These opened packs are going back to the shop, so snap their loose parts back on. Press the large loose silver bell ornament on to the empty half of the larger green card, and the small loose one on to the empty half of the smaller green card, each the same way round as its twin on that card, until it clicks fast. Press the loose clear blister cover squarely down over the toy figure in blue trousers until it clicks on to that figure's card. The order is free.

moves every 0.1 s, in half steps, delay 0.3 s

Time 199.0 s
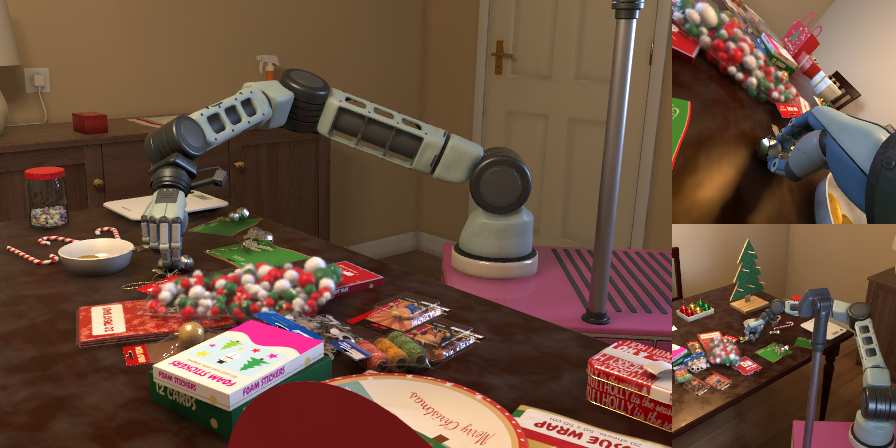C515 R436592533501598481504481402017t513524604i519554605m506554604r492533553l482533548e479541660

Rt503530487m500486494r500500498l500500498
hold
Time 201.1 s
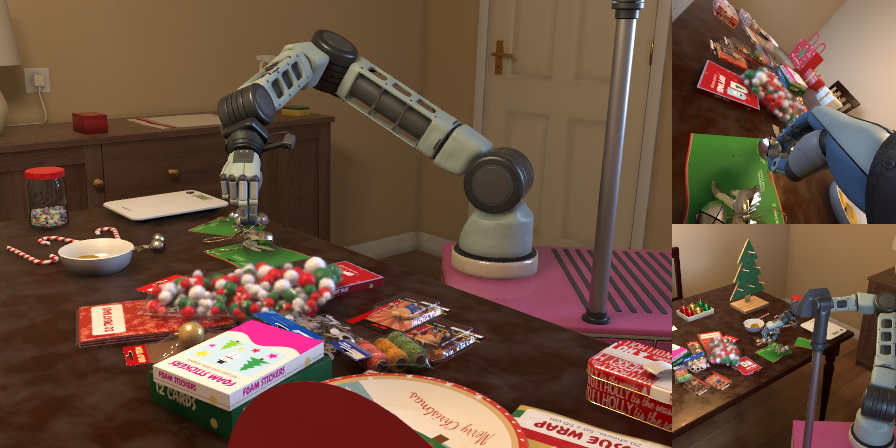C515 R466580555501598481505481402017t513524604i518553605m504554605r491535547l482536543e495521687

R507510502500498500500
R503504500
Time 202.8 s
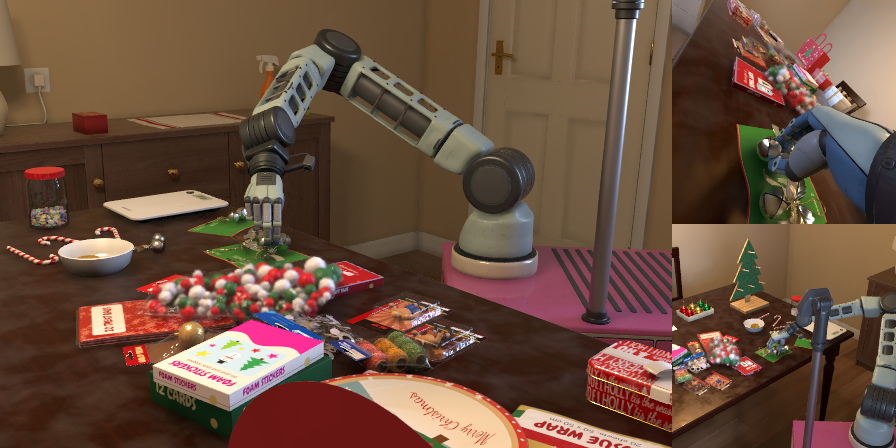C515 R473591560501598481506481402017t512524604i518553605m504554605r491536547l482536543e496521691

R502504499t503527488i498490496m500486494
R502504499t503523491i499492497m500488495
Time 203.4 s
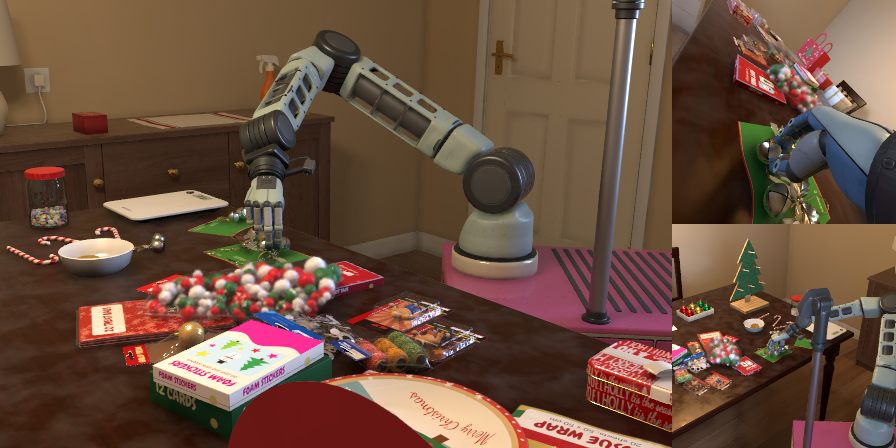C515 R473592560501598481506480402017t510523604i520552605m506554605r491536547l482536543e496522691

R503512497
R504512499
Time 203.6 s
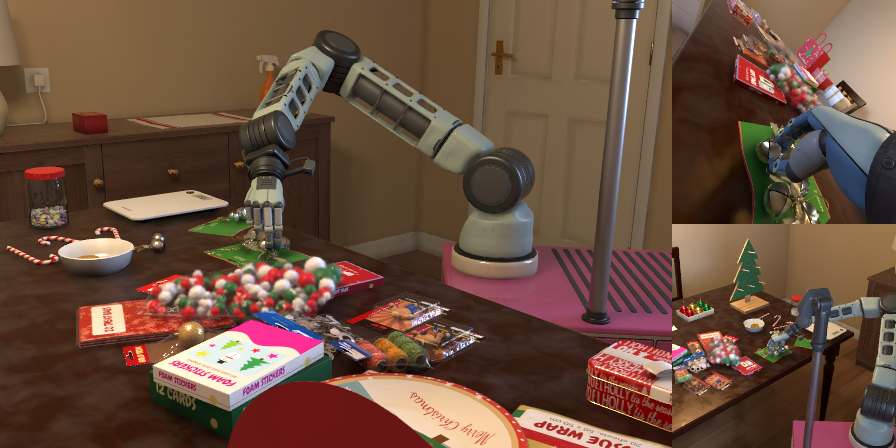C515 R473592560501598480506480402017t510524604i520552605m506554605r491536547l482536543e496522691

hold
hold
R503504497t506530487i498487495
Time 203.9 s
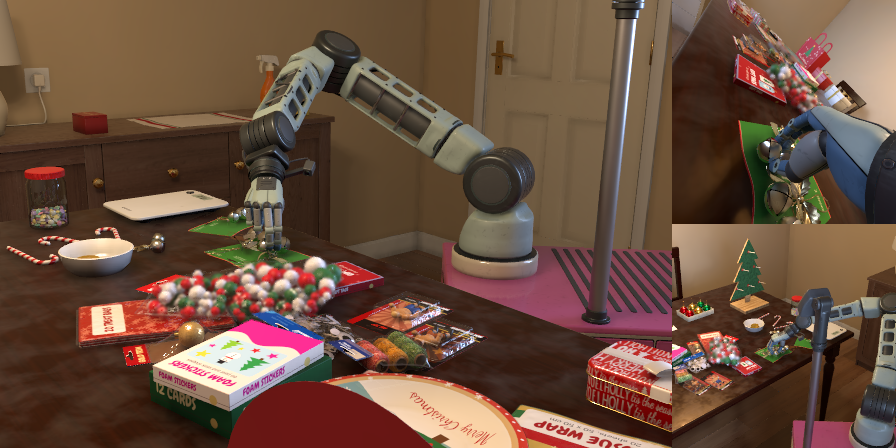C515 R473592560501598480505480402016t510524604i520552605m507554604r491536547l482536543e495522691

R503498497t505523492i499490497m498488496
R503498497t501508498i500497499m499496499
Rt500499500i500501500m500501500
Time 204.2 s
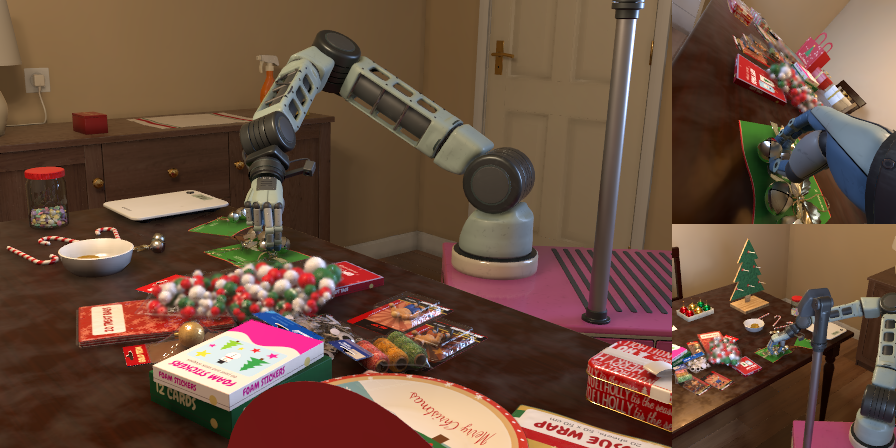C515 R473592560501598480505480402016t510524604i520553605m507554604r491536547l482536543e496522691

Rt500498500i500502500m500502500
Rt500498500i500503500m500503500
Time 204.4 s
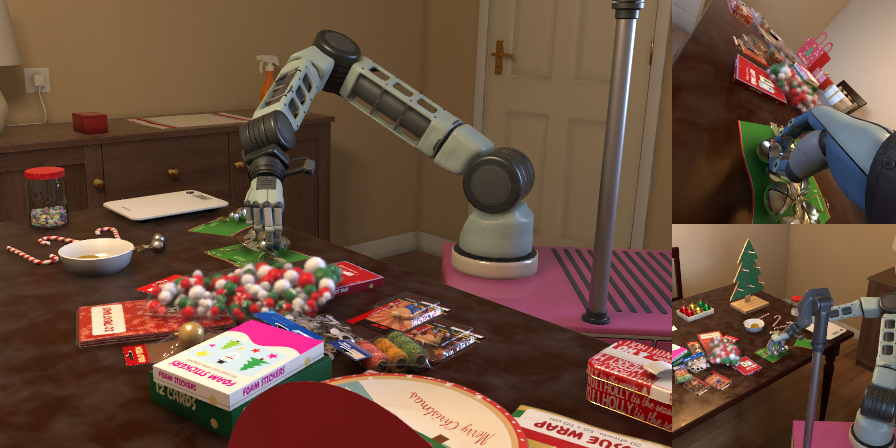C515 R473592560501598481506481402017t511524604i520553605m507554605r491536547l482536543e496522691

Rt500498500i500503500m500503500
hold
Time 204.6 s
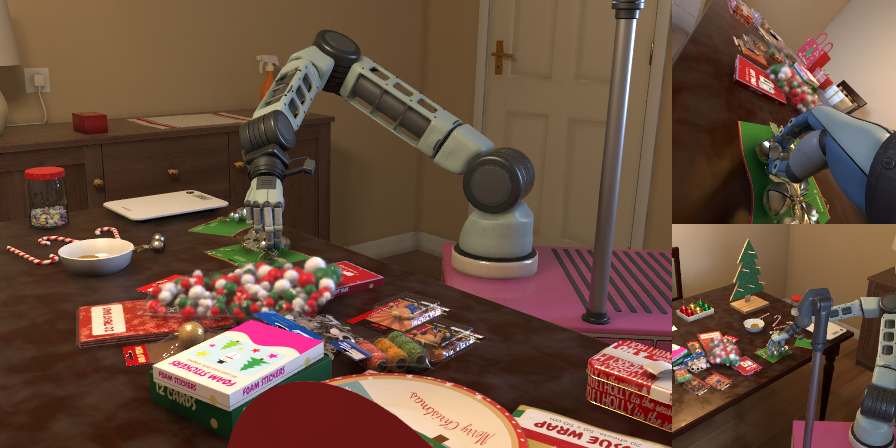C515 R473592560501598481506481402020t510522604i520554605m507555605r491536547l482536543e496522691

Rm500500499
R503494500t501499500i500502500m499500500r500499503l500500502
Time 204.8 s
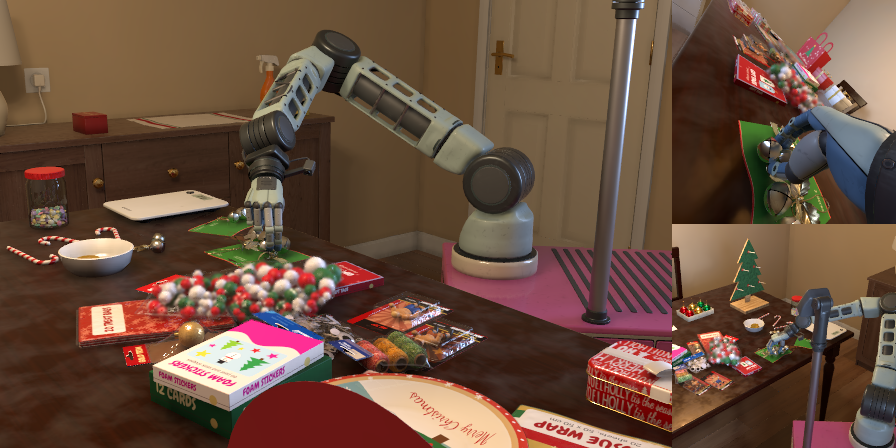C515 R473592560501598481506481402023t510521604i520556605m507557605r491536547l482536543e496522691

R501482502t502500500l501498504
R497466500500504500500t502497500i500504500m499504501r500498504l501497504
R478452498504514499500r500499504l500498504
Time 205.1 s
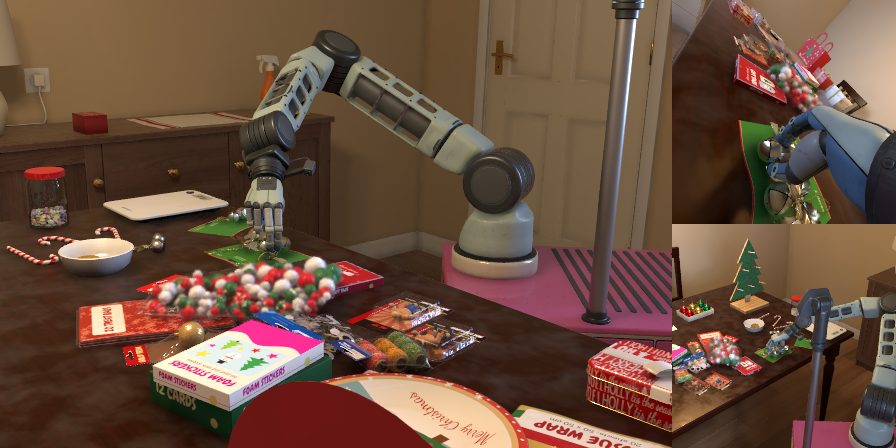C515 R473592560501598481506481402025t510520604i520557605m507558605r491536547l482536543e495522691

R453446499508524501500t501497500i500504500m499504500r500499504l500500502e531444475
R423456500510536500500r500500503l500500502
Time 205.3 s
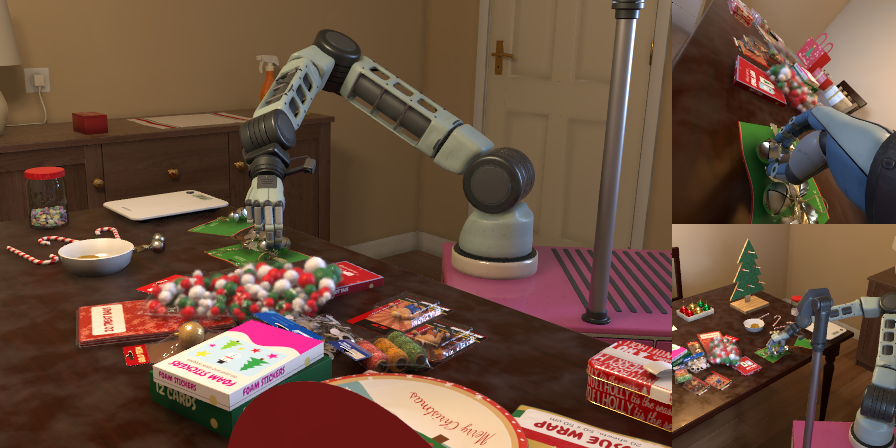C515 R473591560501598481506481402026t511519604i520558605m506558605r491535549l482535545e496521691

R402472502510546500500
R390484501510548500500r500500501l500500501
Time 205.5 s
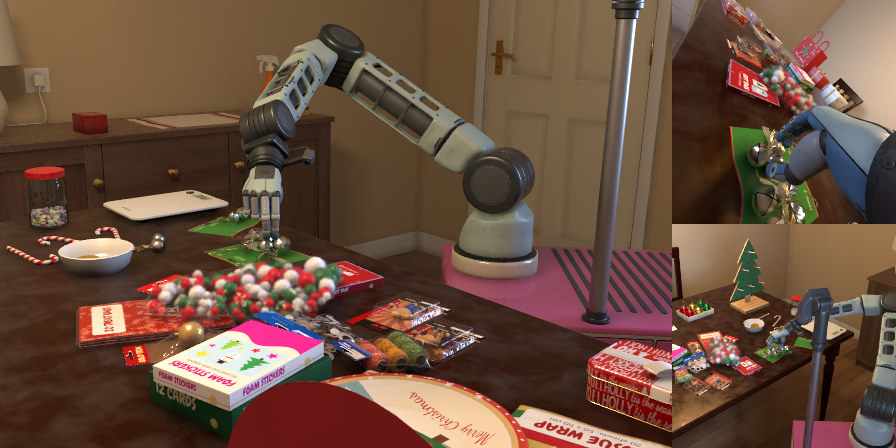C515 R471586560501598482501482402031t512517604i520561605m506561605r491534552l482533547e498517690

R389492502510546497500r500500501l500500501
R392498503510546497500
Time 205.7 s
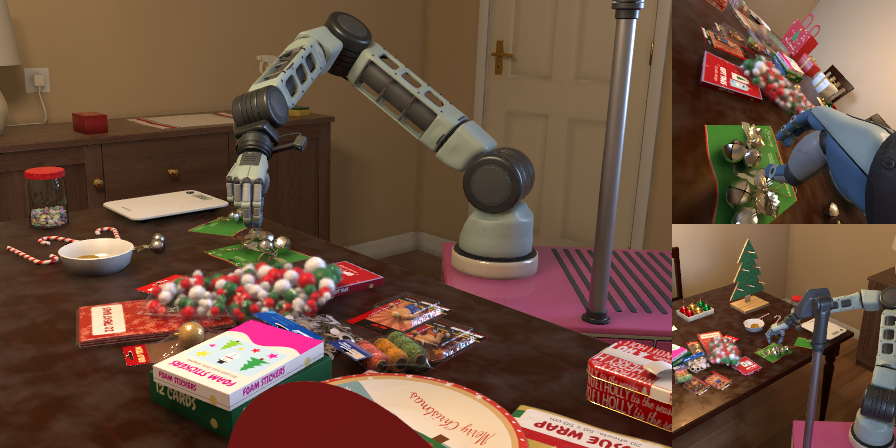C515 R463581560499599486488486402034t512516604i520563605m505562605r491534554l482533548e502510686

R402498502510542497500
R418500500507534497500
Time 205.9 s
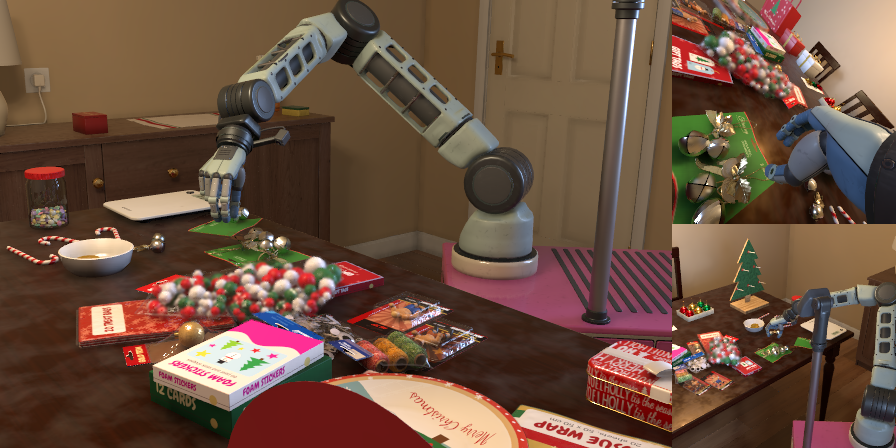C515 R451580561497599490470490405034t512516604i520563605m505563605r491534555l482533549e505504678

R436506500507526497500e485510450
R459510500506518498500
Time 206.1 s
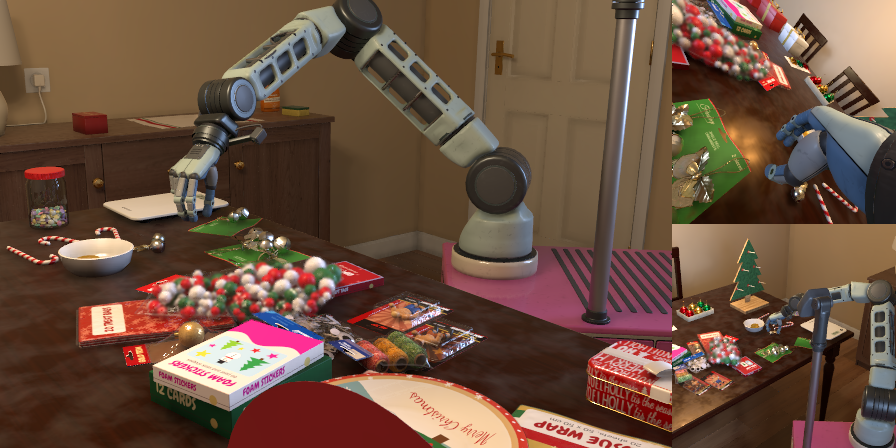C515 R438579561498600494454494411034t513516604i520563605m505563605r491534555l482533550e506501669

R477510500503510500500
R491508502
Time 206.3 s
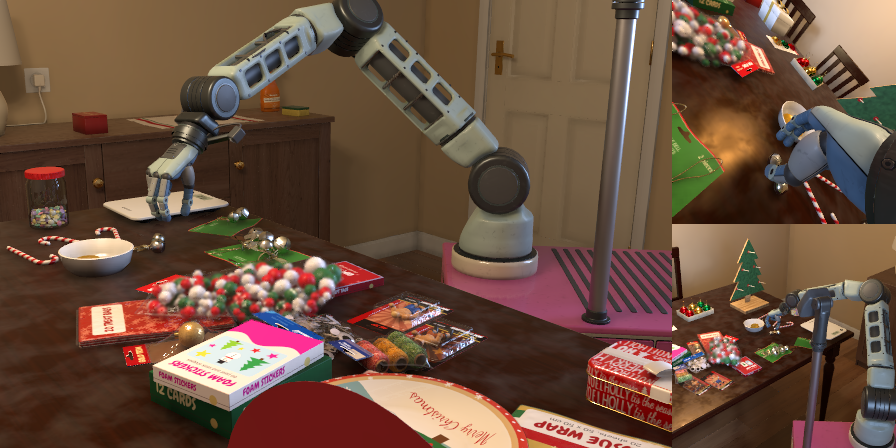C515 R429579561499600497442497418034t513516604i520563605m505563605r491534555l482533550e505500661

R497502500
hold
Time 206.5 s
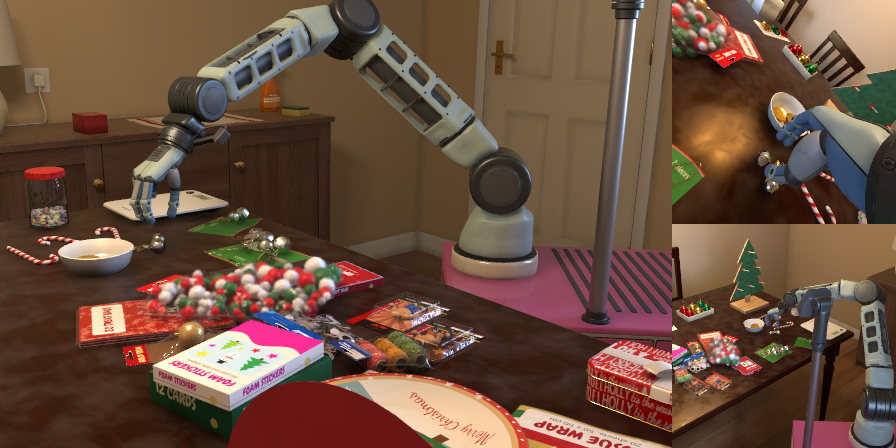C515 R424581561500600500437500423034t513516604i520563605m505563605r491534555l482533550e504502658

hold
hold
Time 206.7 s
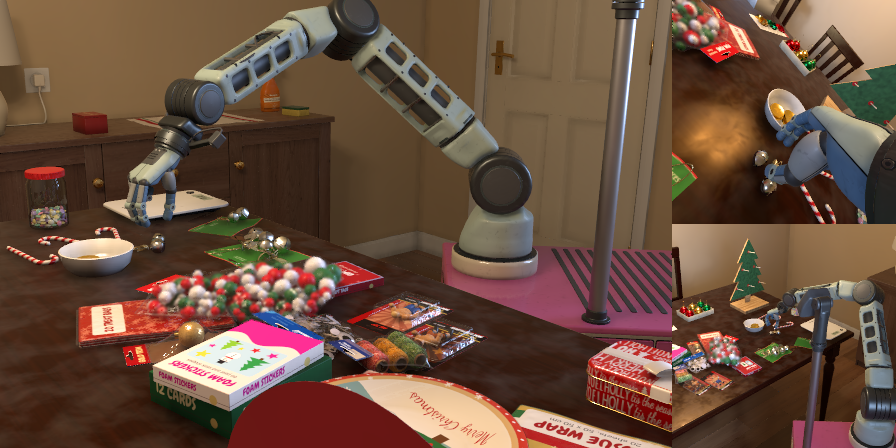C515 R422582561500600500435500424034t513516604i520563605m505563605r491534555l482533550e504502657

R503510500
R504520499
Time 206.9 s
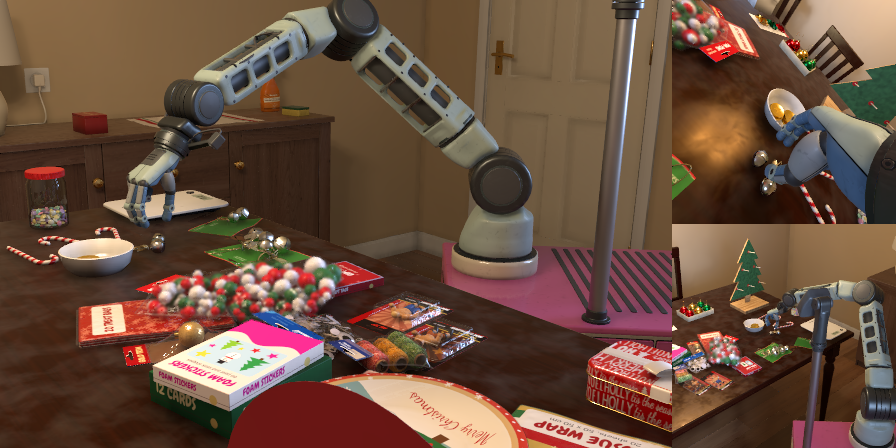C515 R422582561500600500436500424034t513516604i520563605m505563605r491534555l482533550e503502656

R505530496500502500500
R505534496
R504532499
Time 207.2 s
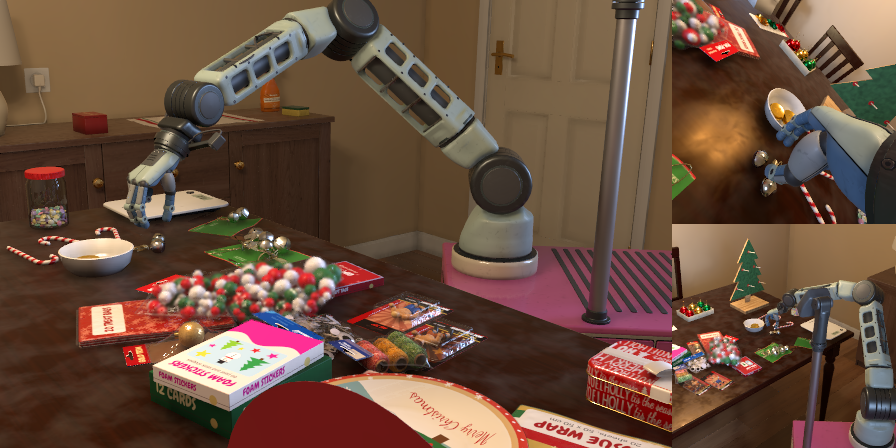C515 R422583561500600500436500424034t513516604i520563605m505563605r491534555l482533550e503502656

R503524500
R500518500
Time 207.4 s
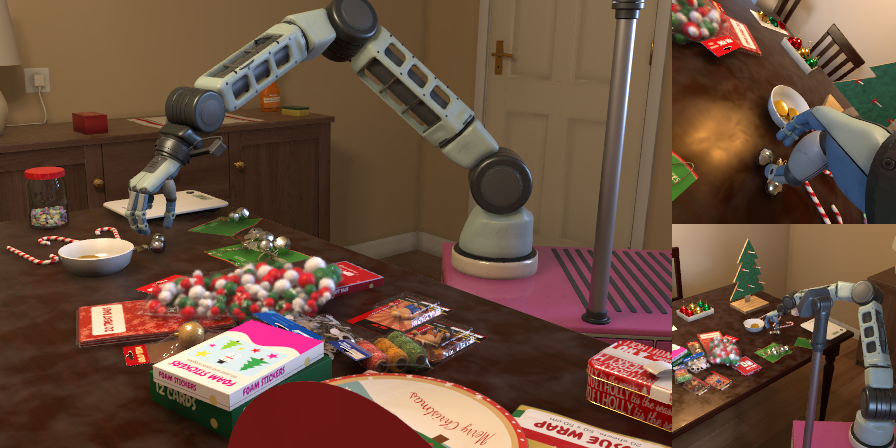C515 R422586561500600500435500424034t513516604i520563605m505563605r491534555l482533550e503503655

R500512500
R503504500
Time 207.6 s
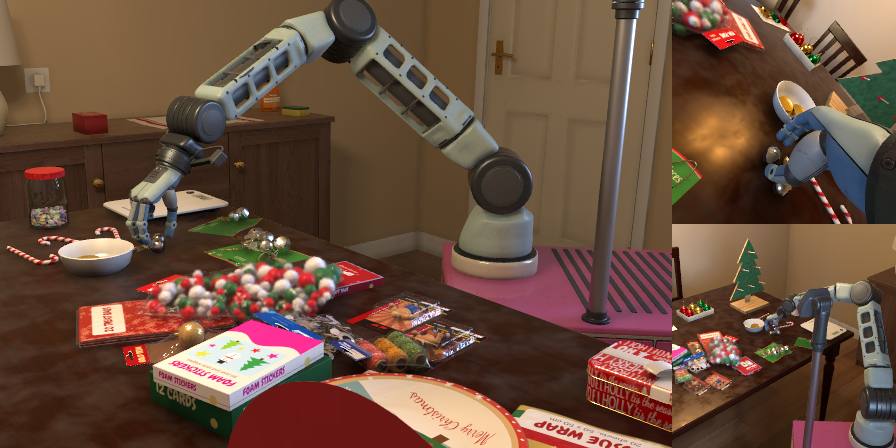C515 R423590561500600500435500424034t513516604i520563605m505563605r491534555l482533550e502504654

hold
hold
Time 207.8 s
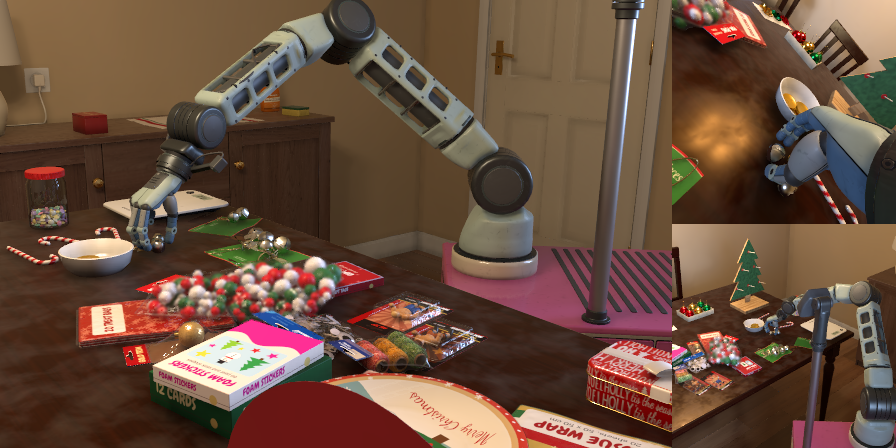C515 R423592561500600500435500424034t513516604i520563605m505563605r491534555l482533550e501504654

Rt500503500i500496500m500496500
Rt500504500i500495500
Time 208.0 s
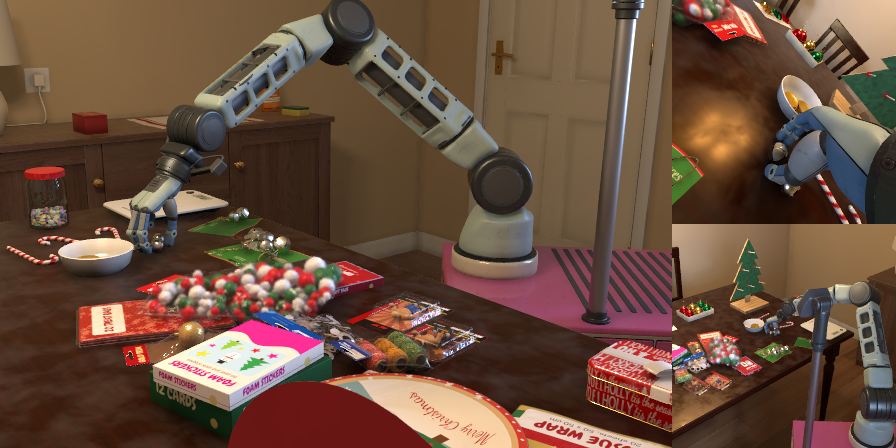C515 R423593561500600500435500424034t513516604i520563605m505563605r491534555l482533550e501504654

Rm500496500
Rt500503500i500495500m500496500
Rt500503500i500495500m500496500
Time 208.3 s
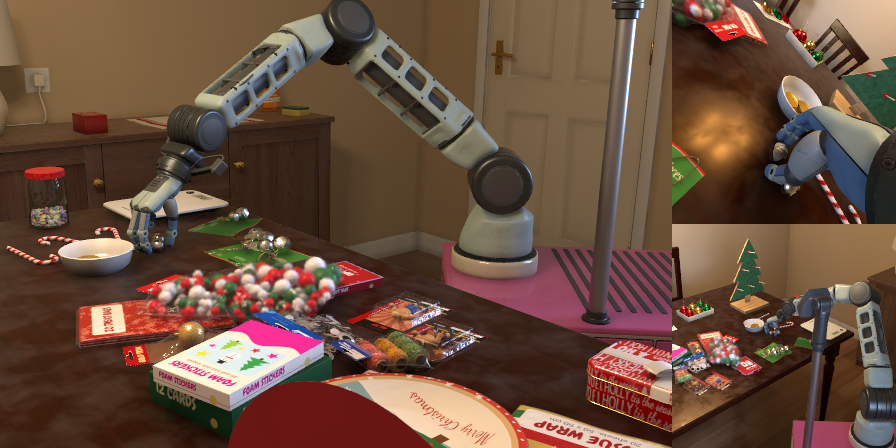C515 R423593561500600500435500424033t513516604i520562605m505562605r491534555l482533550e501504654

Ri500495500m500496500
Rt500498500i500499500m500496500
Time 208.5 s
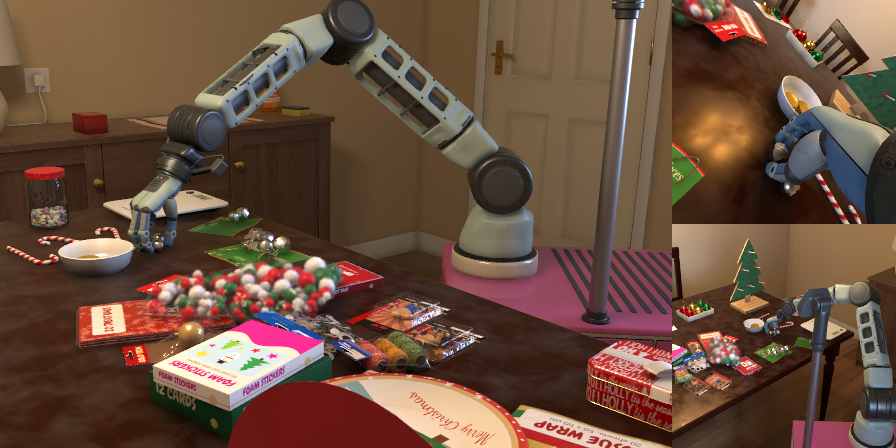C515 R423593561500600500435500424027t513519604i520559605m505559605r491534555l482533550e501504654

Ri500501500m500496500
Rt500499500m500495500
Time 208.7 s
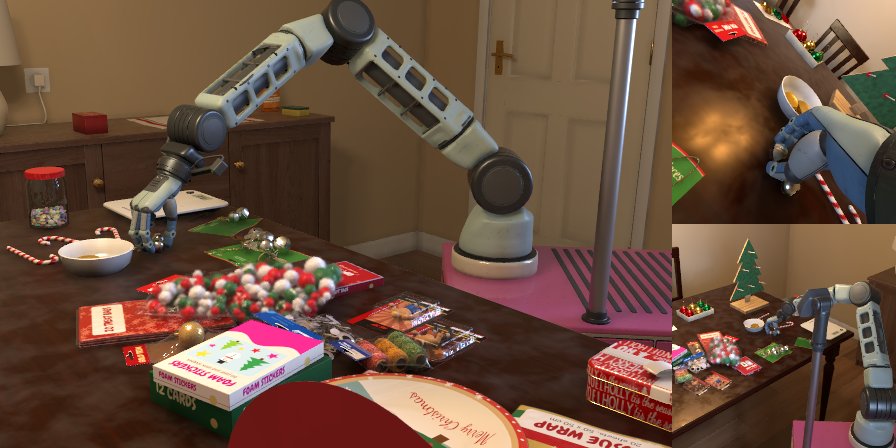C515 R423593561500600500435500424023t513520604i520556605m505557605r491534555l482533550e501504654

Rt500504500i500498500m500500499
Rt501509499i499495499m500499499r500500498l501500499
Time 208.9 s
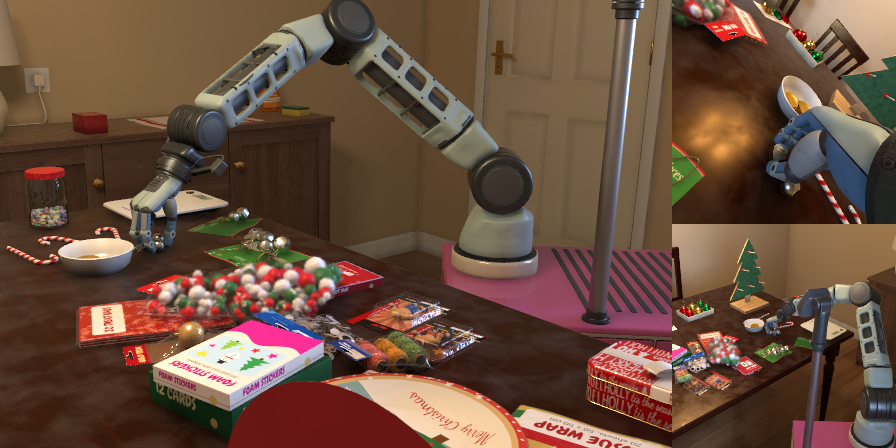C515 R423593561500600500435500424023t512520604i520555606m505555605r491534555l482533550e501504654

Rl501500498
Rm500497499r500500497
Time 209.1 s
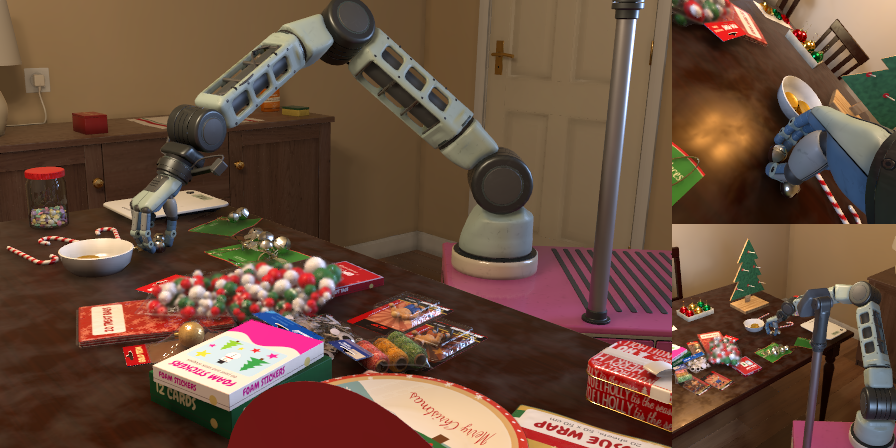C515 R423593561500600500435500424024t513518604i520556606m505552605r491534555l482533550e501504654

Rt500508499i500495499m500496499l501500498
Rt500509498r500500498l501500498
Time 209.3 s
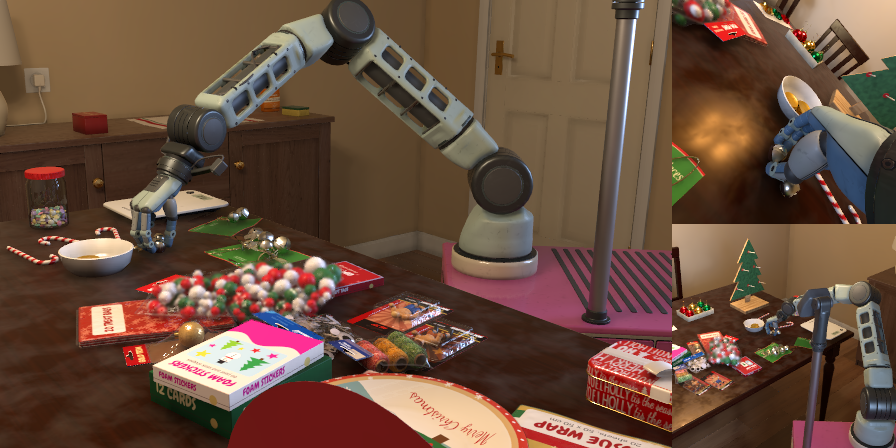C515 R423593561500600500435500424021t513520604i520555606m505553605r491534555l482533550e501504654

Rt500510497i499494498r500500498
Rt501512497i499492498m500494498r500500498l500500498
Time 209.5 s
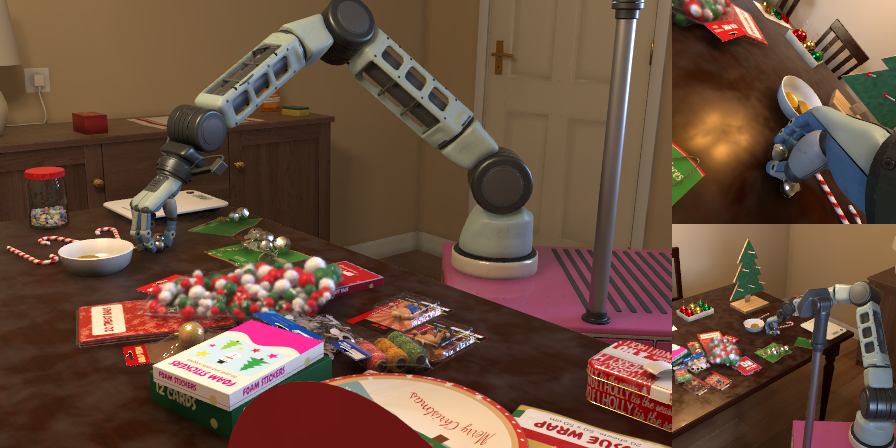C515 R423593561500600500435500424021t513521604i520555605m505553605r492534553l482533548e501504654

R502496499r500500498l500500498
R502484499t501512497r500500498
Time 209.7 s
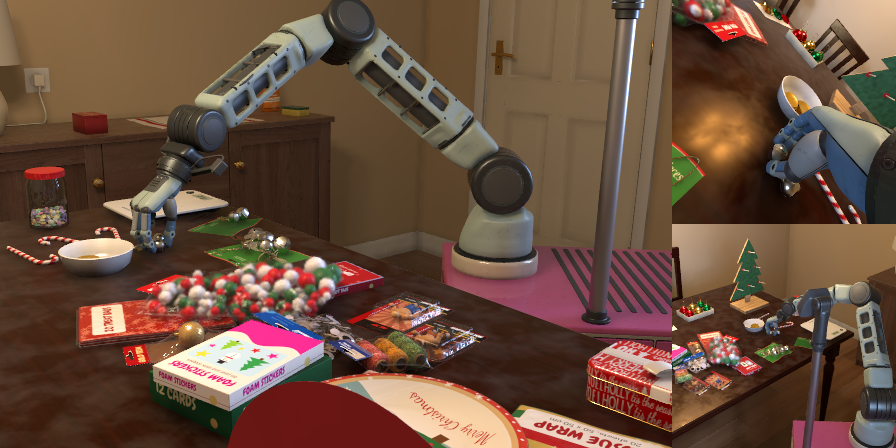C515 R423593561500600500435500424020t513521605i520554606m505553605r492534552l483533547e501504654

R503468503500502500500t501513497m500494498r500501498l500501498
R507454515500514500500
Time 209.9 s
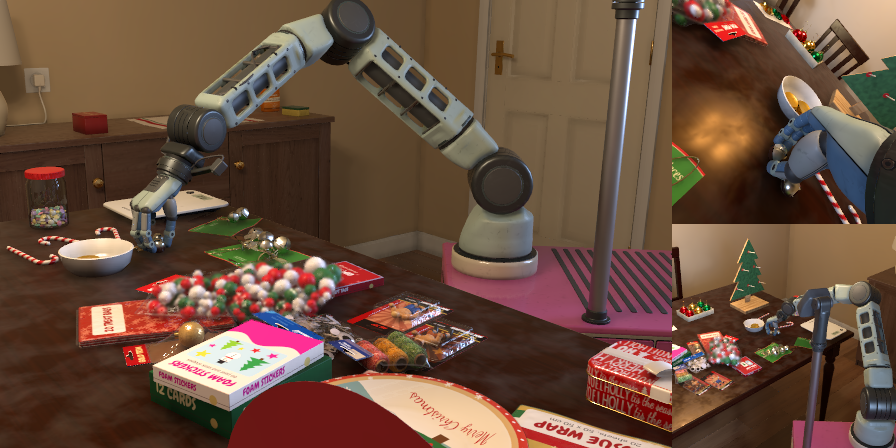C515 R423593561500600500435500424020t512521604i520554605m505553605r492534551l483533546e501504654

R511448527500528500500t502514497
R518456542500540500500r500501499l500501499
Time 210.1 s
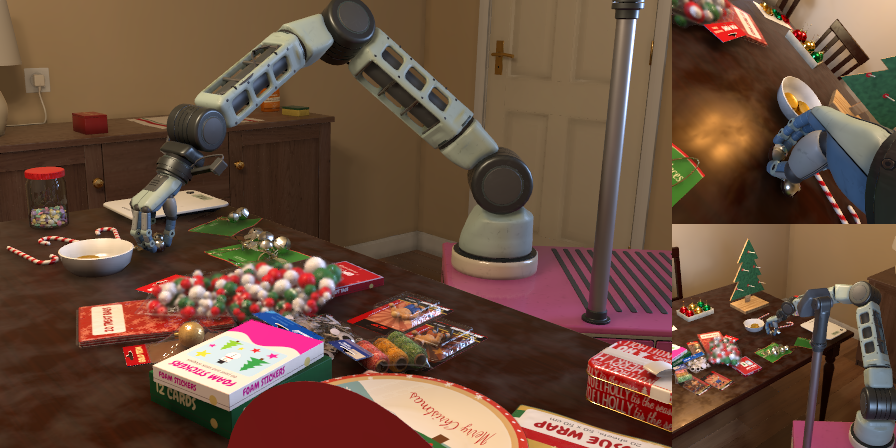C515 R423592561500600500435500424020t512521604i521554606m505553605r492533550l482533545e502504654

R522472556500552500500i498492498m499493498
R526482564500556500500m499493497e588438450
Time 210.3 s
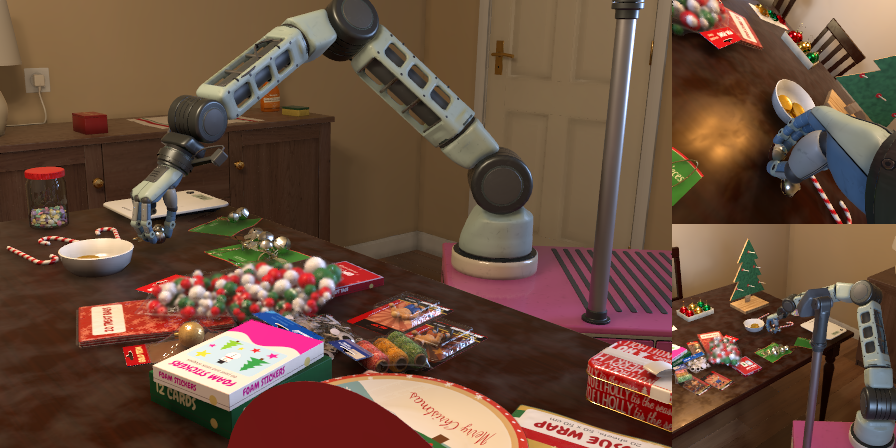C515 R423588562500600500432500427019t512521604i521553606m506553605r492534549l482534544e505501654

R528488567501558502500t502515496i498491497r500501499e584448451
R529494571501558502500t501516496m500493497
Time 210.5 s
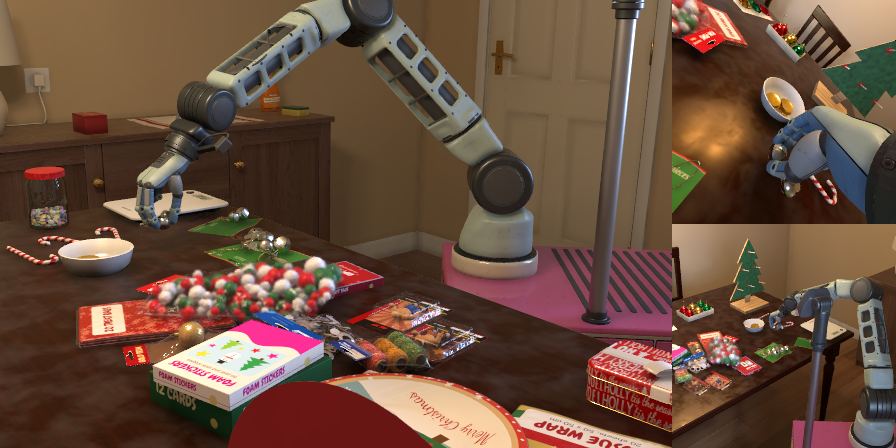C515 R425583566500600500422500438019t512521604i521554606m506553605r492535548l482534543e513493650

R528494570500556500500
R527498568500552500500
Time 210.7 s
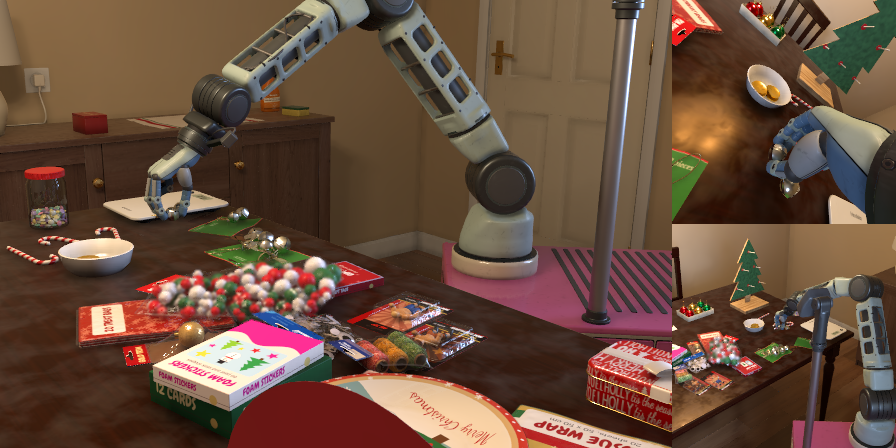C515 R428581573501600500410500456019t513521605i520554606m505552605r492535548l482535543e522486645

R525506562503548500500
R523514554503540500500
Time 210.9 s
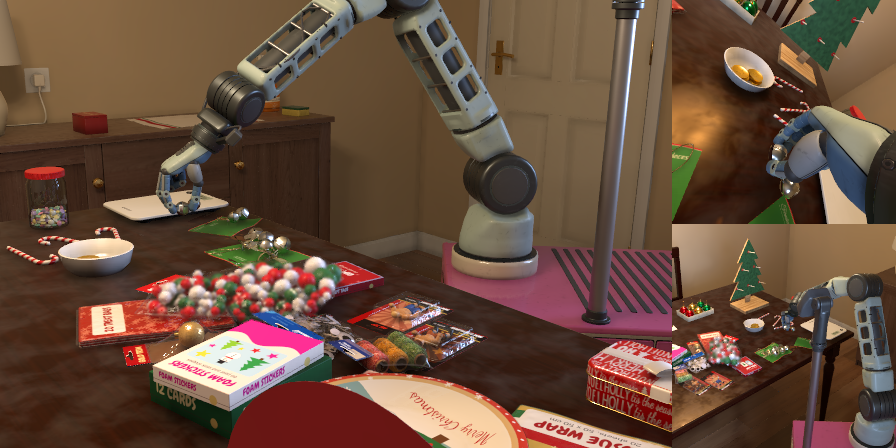C515 R431581581500600500403500477019t513521605i520553606m505552605r492536547l482535543e531482640

R520522543500532500500
R511520527500518500500
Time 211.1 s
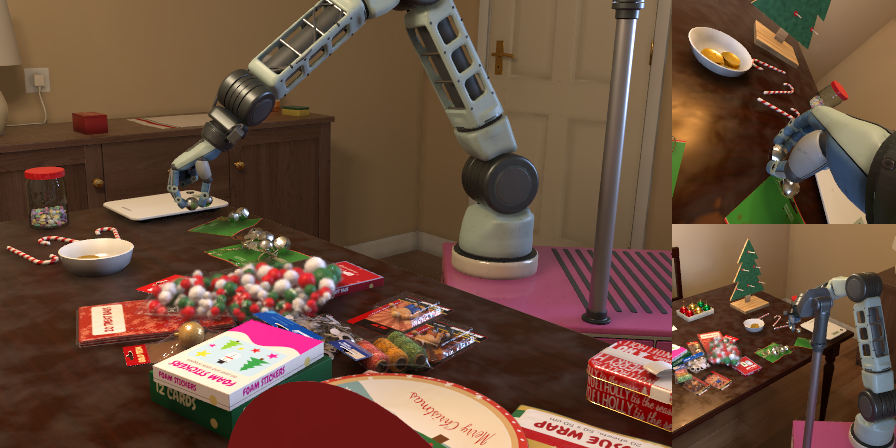C515 R433581589500600499400500497019t512521605i520553605m505552605r492536547l482535543e537479637

R507518512500508500500
R504510505
